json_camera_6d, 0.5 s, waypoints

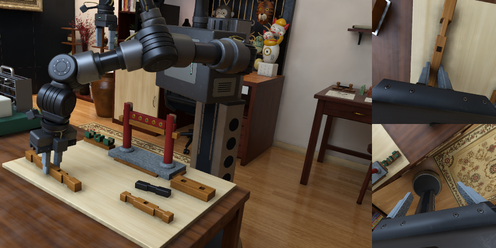R -330 -321 1308, -9 95 29, -60 -29 75, 110. L -379 123 903, -24 88 41, 64 -17 75, 19. Camera 1209, 9 -95 -30
{"right": {"position": [-0.330, -0.321, 1.308], "rotation": [-0.794, 0.105, -0.599, -0.601, -0.287, 0.746], "gripper": 0.110}, "left": {"position": [-0.379, 0.123, 0.903], "rotation": [-0.730, -0.441, 0.523, 0.640, -0.172, 0.748], "gripper": 0.019}}

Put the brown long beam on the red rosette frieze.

{"right": {"position": [-0.330, -0.321, 1.308], "rotation": [-0.794, 0.105, -0.599, -0.601, -0.287, 0.746], "gripper": 0.110}, "left": {"position": [-0.323, 0.027, 0.896], "rotation": [-0.747, -0.440, 0.498, 0.616, -0.179, 0.767], "gripper": 0.000}}
